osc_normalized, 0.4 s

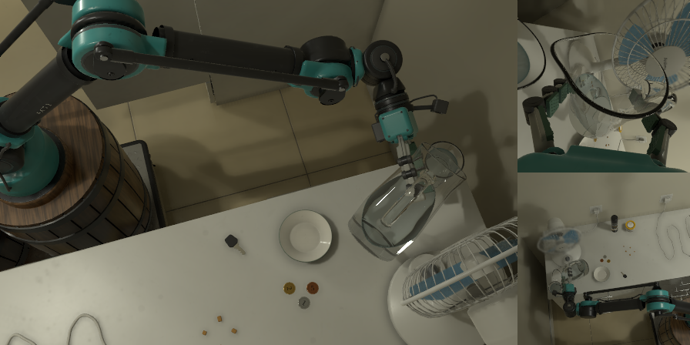R 995 -407 146, 5 -96 -27, -47 -26 84, 103. Camera 644 -606 1106, 7 32 -95, 96 -27 -2

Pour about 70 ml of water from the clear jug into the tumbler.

[0.012, 0.015, -0.011, -0.090, 0.171, -0.012, -0.30]
